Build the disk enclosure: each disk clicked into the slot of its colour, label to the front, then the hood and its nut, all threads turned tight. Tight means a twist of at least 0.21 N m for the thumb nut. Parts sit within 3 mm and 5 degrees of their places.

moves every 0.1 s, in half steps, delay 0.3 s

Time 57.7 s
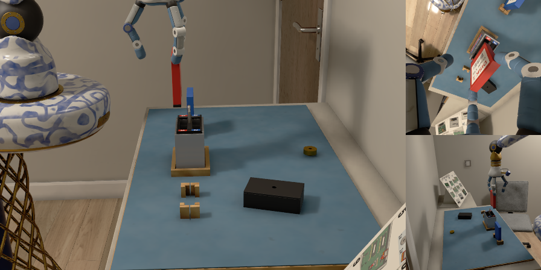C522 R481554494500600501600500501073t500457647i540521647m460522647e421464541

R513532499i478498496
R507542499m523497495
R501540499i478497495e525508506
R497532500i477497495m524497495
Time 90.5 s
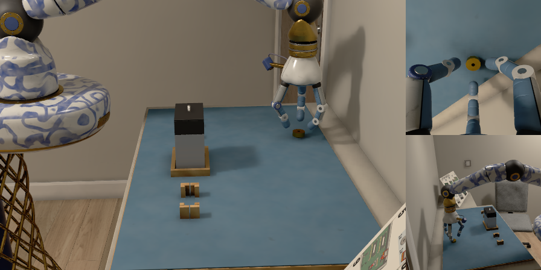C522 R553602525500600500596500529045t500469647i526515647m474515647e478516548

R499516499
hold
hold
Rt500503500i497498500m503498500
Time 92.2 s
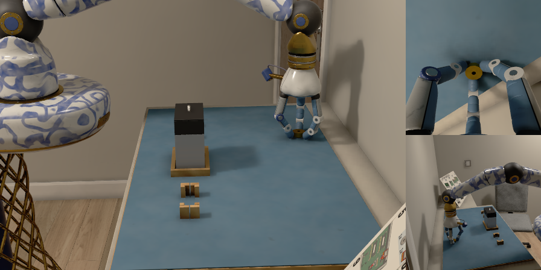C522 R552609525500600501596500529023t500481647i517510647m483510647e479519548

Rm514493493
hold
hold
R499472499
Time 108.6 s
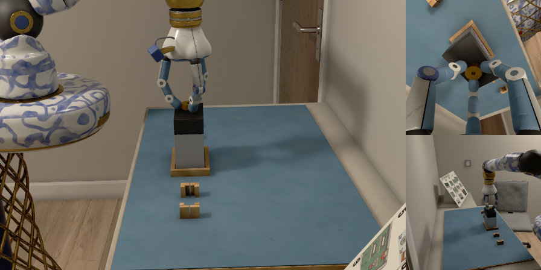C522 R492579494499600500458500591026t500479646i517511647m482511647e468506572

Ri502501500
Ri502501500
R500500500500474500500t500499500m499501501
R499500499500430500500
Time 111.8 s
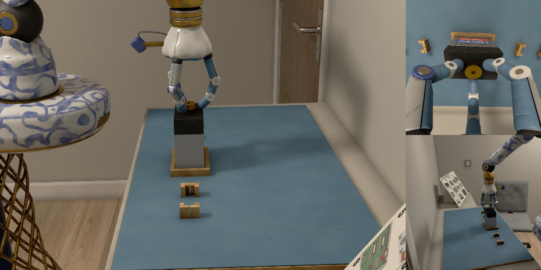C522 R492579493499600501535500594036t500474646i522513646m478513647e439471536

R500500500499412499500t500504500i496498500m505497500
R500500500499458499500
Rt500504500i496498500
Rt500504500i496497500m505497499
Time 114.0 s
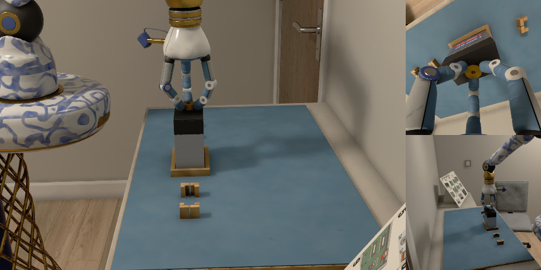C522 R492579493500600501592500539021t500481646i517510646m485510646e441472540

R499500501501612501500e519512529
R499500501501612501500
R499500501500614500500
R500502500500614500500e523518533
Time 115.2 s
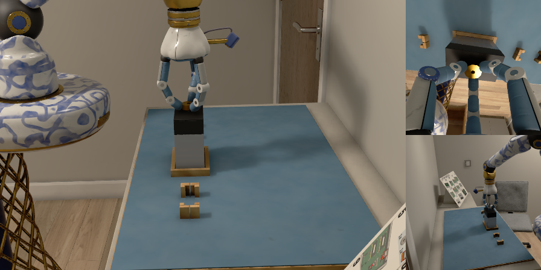C522 R491579494501600500454500411021t500481646i516510646m485509646e454483558

R500502497501614501500
R500502497499612501500e529546525
R500502497499614501500
R500502497500614500500
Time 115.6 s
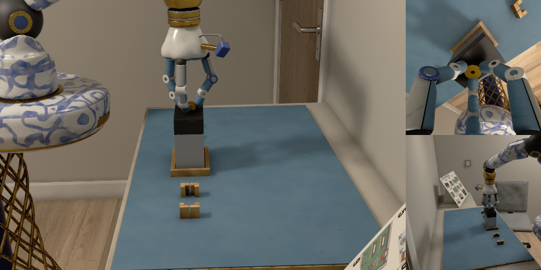C522 R491579494500600500403500477021t500480646i516510646m484508646e459490565

R500502494501614501500e525544512
R499502496501614501500t500510496i490493495m513492493
R499502496500588500500
R499502496500542500500
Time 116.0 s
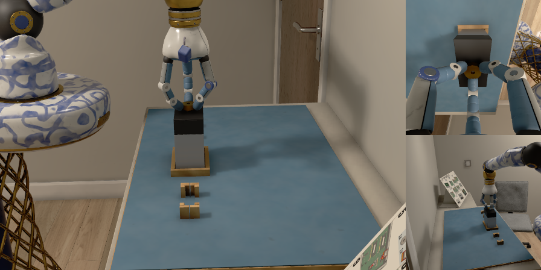C522 R492579494500600499419500558021t500481646i515510646m484508646e465499570

R499502496501512501500
hold
Ri489492494
Rt500505498i494496497m507495497
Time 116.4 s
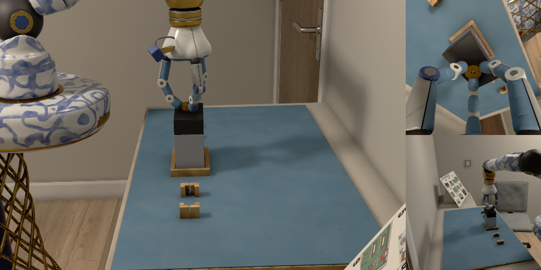C522 R492579494500600500457500590021t500481646i516510646m484509646e468505572

Rt500499500i499500500m500499500
Ri501500500m499500500
Rt500498500i501500500m499500500
Rt500498500i502501500m499501500
R499502499t500497500i503501500m499501499
Rt500496500i504502500m495502499
Ri504501500m495502499
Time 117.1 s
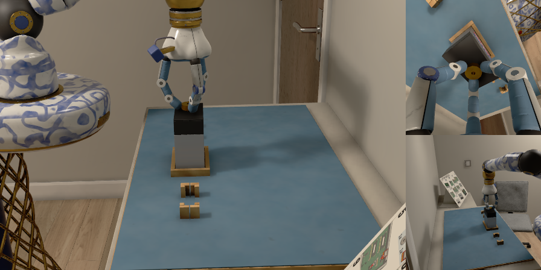C522 R492579494499600500458500591026t500479646i517511647m482511647e468506571

Rt500497501
Rm499500500
R500500500499474499500t500499500
R499500501499428499500e489480497
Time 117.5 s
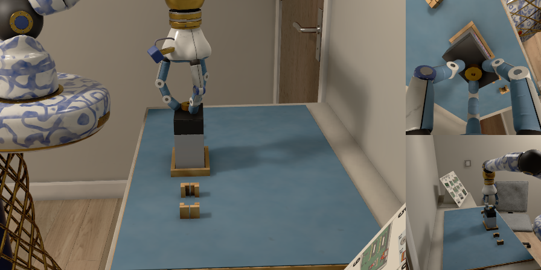C522 R492579494499600500458500591033t500476646i521513647m478513646e468506571

R499498501500398500500
R500498500500388500500
R500500500500388500500e478460485
R499500501499386499500
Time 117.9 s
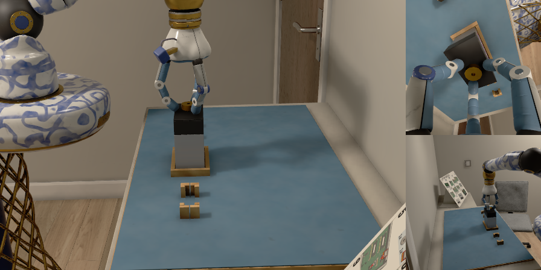C522 R492579494500600499437500577036t500474646i522513647m477513646e467503571

R500498500499384499500
R500498500499386499500e475462477
R500498500500386500500
R500500500500388500500
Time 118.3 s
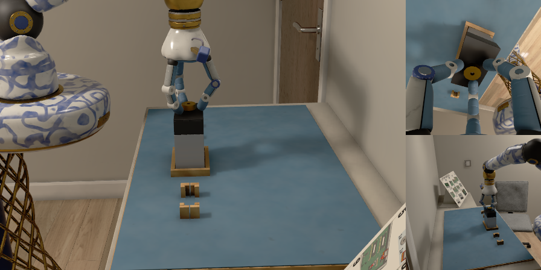C522 R491579494500600499400500504036t500474646i522513647m477513646e462495567

R500498500499386499500
R500498500499386499500e474468470
R501498501500388500500
R501500499500388500500
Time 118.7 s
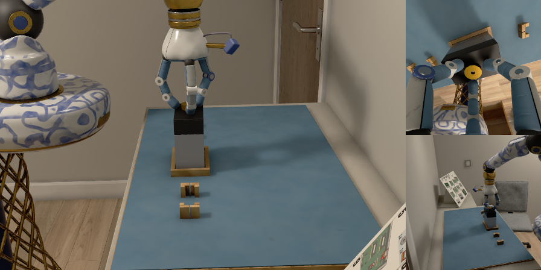C522 R491579494500600500440500420036t500474646i522513647m477513646e454484559

R500498500500386500500
R499498501500388500500e477480470
R500498500500388500500
R500500500500388500500
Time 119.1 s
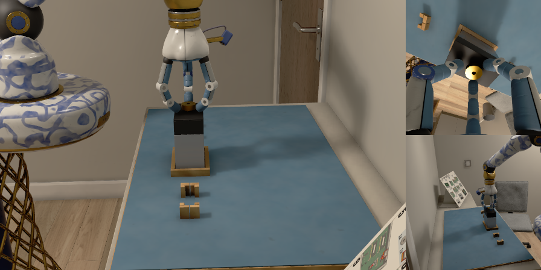C522 R492579494501600500511500401036t500474646i522513647m477513646e451479554

R500500500501386499500e482486473
R500500500501386499500
R500498500499386499500
R500498500499388499500
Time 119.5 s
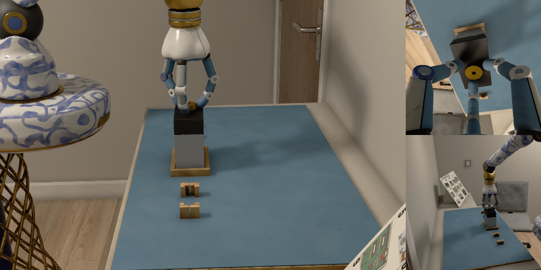C522 R491579494500600500582500443036t500474646i522513647m477513646e445475547

R500498500500388500500
R500500500500386500500e491496481
R500500500499386499500
R500500500499388499500
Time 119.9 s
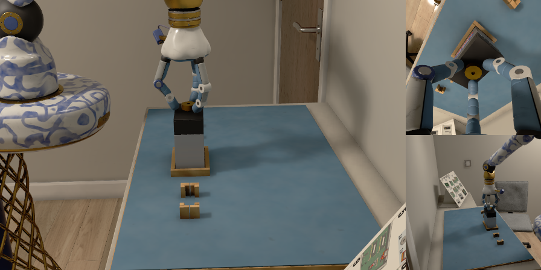C522 R491579494500600501597500525036t500474646i522513647m477513646e442473541

R500500500500388500500
R500498500500388500500
R500498500499388499500
R499500501499386499500
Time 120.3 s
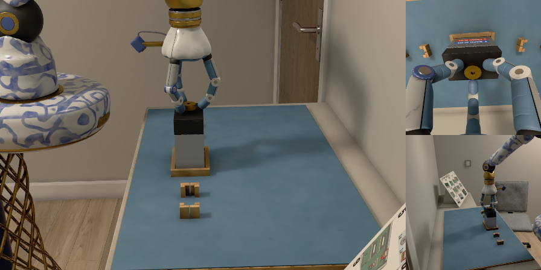C522 R491579494500600500545500589036t500474646i522513647m477513646e439471536

R499500501499412499500t500504500i496497500m504498500e494498494
R500498500500458500500
Rt500504500i496498500m504498500
Rt500504500i495498500m504498500
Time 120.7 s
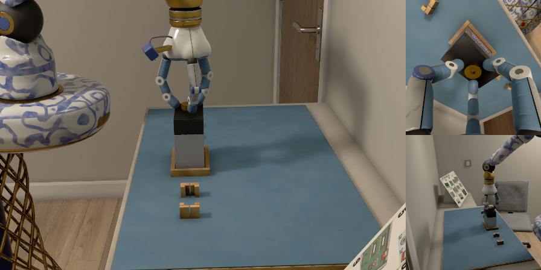C522 R491579494499600500455500589036t500474646i522513647m477513646e436470532

Rt500504500i495498500m504498500
Rt500499500i499500500m504498500
Rt500499500i500500499m504498500
Rt500505498i494496497m504498498
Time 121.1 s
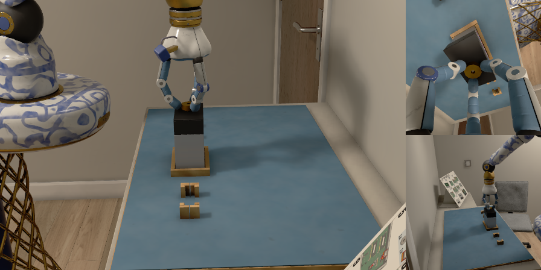C522 R491579494499600500445500584026t500479646i518511647m482511646e436471532

Rt500509497i489493495m508495495
Rt500509497i488493495m509495495
R500500500500526500500i489494495
R500500500500570500500
R500500500500602500500
R500500500500612500500t500509496i488494494m510494495
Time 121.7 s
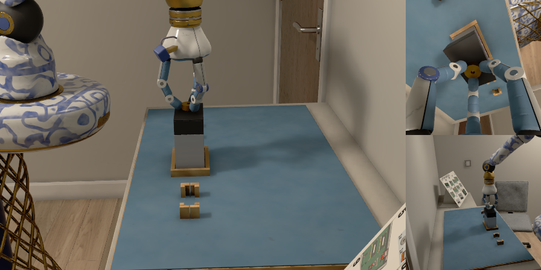C522 R491579494499600500448500585022t500480646i517509647m484509646e436471533

R500500500501614501500t500510496i486493493m511493494
R499500499501612501500t500511495i485492492m512492493e517506520
R499500499501614501500
R500500500500614500500
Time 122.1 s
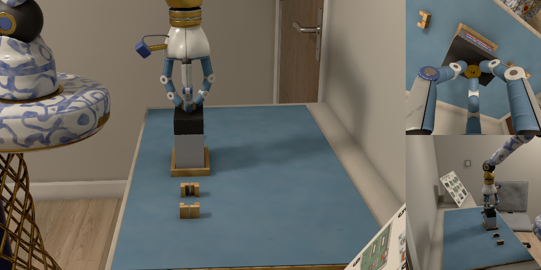C522 R492579494500600500509500600022t500480646i517509647m485509646e438471535

R499500499500612500500i485492493
R497500500501612501500e515508524
R499502501501614501500
R499502501500614500500
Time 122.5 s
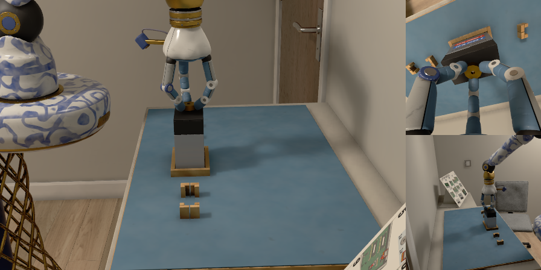C522 R492579494500600501581500558021t500481646i516510646m485510646e441472539

R497500500500614500500
R497502500501614501500e522516532
R499502501501614501500
R499502501501614501500
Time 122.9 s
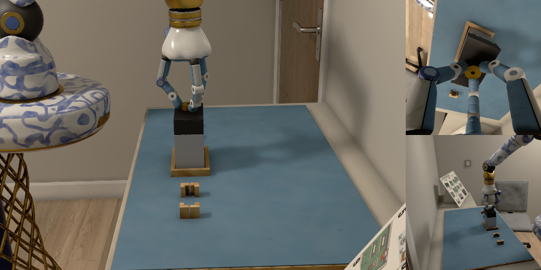C522 R492579494500600501597500477021t500481646i516510647m484510646e444474544

R497502500500614500500e523520533
R497502500500614500500
R499502501501614501500
R497502500501614501500i484493492m511491494e530534535
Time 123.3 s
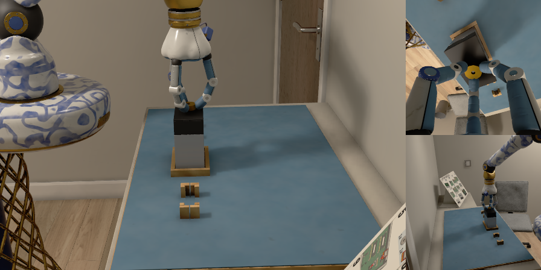C522 R492579493501600500537500407021t500481646i516510647m485510646e449478553

R497502500501614501500
R499502501501612501500
R499502499501612501500e532540533
R500502500499612501500
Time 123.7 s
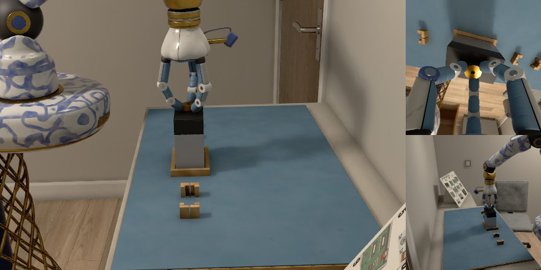C522 R492579493501600500463500407021t500481646i516510647m485510646e454483558

R500504500499614501500
R499504499501614501500
R499502499501616501500e526546519
R499502499500614500500i486492493m512493495
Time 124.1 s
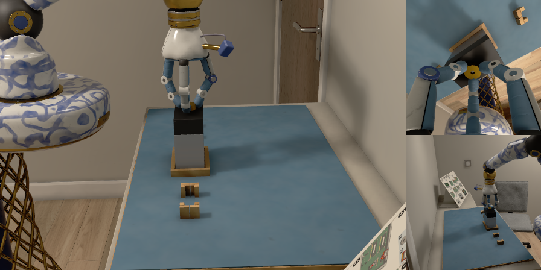C522 R492579494500600499406500466021t500481646i515510646m484509646e460491565

R499504499500614500500
R499504499501614501500m513493494e525544512
R500504497501588501500
R500504497500544500500
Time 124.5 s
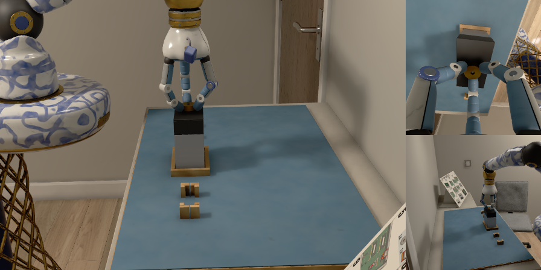C522 R491579494500600499413500549021t500481646i515510646m484509646e465500570

hold
Ri485492492m512490493
hold
Rt500505498i492496496m506495497
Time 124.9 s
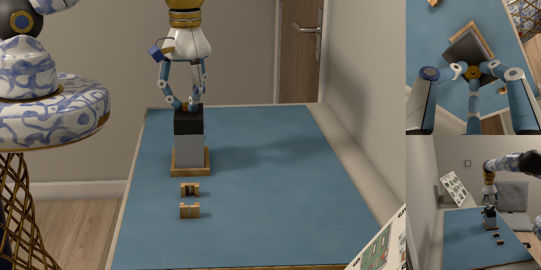C522 R492579494500600499457500590021t500481646i515510646m484511646e468506572

Rt500501500i499500500m500500501
Rt500499500i501500500m499501500
Rt500498500i501501500m499501500
R499502499t500497500i501501500m499500500
Rt500497500i502501500m498501500
Rt500496500i505502500m495501500
Rm495501499
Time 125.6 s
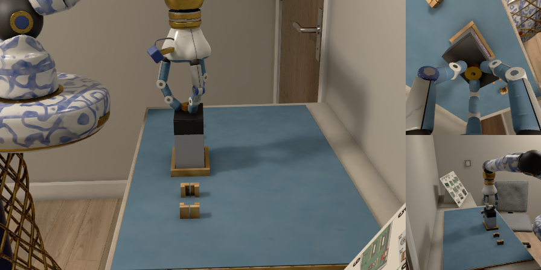C522 R492579494500600499457500591026t500479646i517511647m483513647e468506572

Rm497500500
Rt500499500
R500500500500474500500i501500500
R500500500500430500500
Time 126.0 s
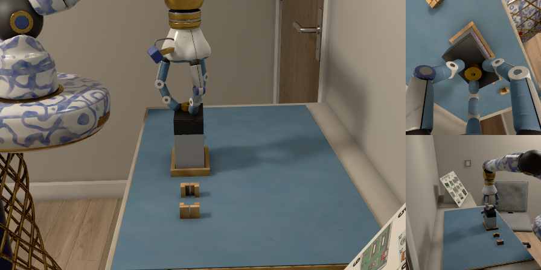C522 R492579494500600499457500590034t500475646i521513647m478513646e468506571

R501500501500398500500e483468488
R501500501500388500500
R501500501500386500500
R500498500499384499500e476458481
